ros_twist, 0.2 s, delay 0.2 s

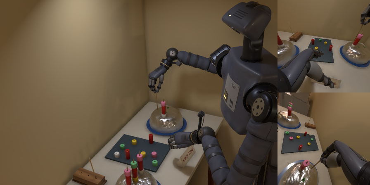R 344 -512 1051, 9 14 -99, 94 32 13, 0, tips 16 43 124, 16 58 126, 5 53 124, -10 40 66, -21 39 60. L 271 -198 926, -15 -65 -75, -98 22 0, 96, tips 15 12 123, 21 -106 124, 4 -106 125, -13 -107 122, -28 -104 102. Camera 559 1065 1907, -6 -88 -48, -99 11 -7

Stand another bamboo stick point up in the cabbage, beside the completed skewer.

right_twist: {linear: {x: -0.060, y: -0.014, z: -0.047}, angular: {x: 0.02, y: 0.00, z: 0.06}}
right_gripper: {position: 0.001}
right_thumb: {thumb_x: 0.000, thumb_y: 0.000, thumb_z: 0.000}
right_index: {index_x: 0.000, index_y: 0.000, index_z: 0.000}
right_middle: {middle_x: 0.000, middle_y: 0.000, middle_z: 0.000}
right_ring: {ring_x: 0.000, ring_y: 0.000, ring_z: 0.000}
right_little: {little_x: 0.000, little_y: 0.000, little_z: 0.000}
left_twist: {linear: {x: 0.000, y: 0.000, z: 0.000}, angular: {x: 0.00, y: 0.00, z: 0.00}}
left_gripper: {position: 0.096}
left_thumb: {thumb_x: 0.000, thumb_y: 0.000, thumb_z: 0.000}
left_index: {index_x: 0.000, index_y: 0.000, index_z: 0.000}
left_middle: {middle_x: 0.000, middle_y: 0.000, middle_z: 0.000}
left_ring: {ring_x: 0.000, ring_y: 0.000, ring_z: 0.000}
left_little: {little_x: 0.000, little_y: 0.000, little_z: 0.000}
